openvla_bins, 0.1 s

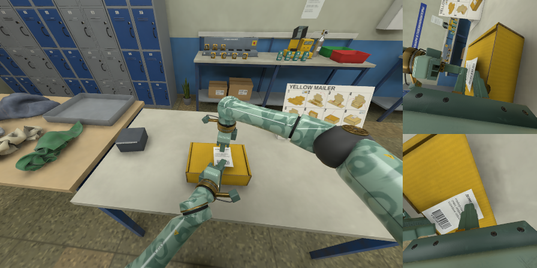R 93 66 595, 0 74 68, 24 -66 72, 0. L 83 120 522, 47 -39 79, -2 89 45, 16. Base. Head 5 43. Camera 1324, 0 -74 -68

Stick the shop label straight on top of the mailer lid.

128 128 127 128 128 128 0 126 132 122 128 128 128 42 128 128 128 128 128
